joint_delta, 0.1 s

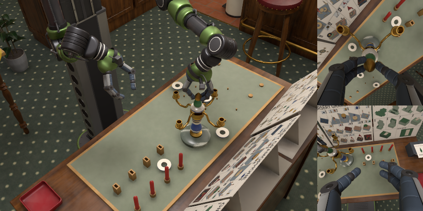R joints 18 1 130 50 -104 84, 522 -250 358, 57 0 -82, 0 -100 -1, 42, tips 0 -30 145, 12 29 147, -12 29 147. L joints -18 52 39 35 -109 66, 662 -26 260, 1 1 -100, -75 -67 -1, 18, tips 0 19 144, 12 -16 145, -12 -17 145. Torso joints 838. Base. Camera 1182 -725 1112, -50 48 -72, 72 70 -4

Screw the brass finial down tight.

R500500500500500501499t500500500i500499500m500500500 L494543417463473392501t500501500i500498500m500499500 B500500500
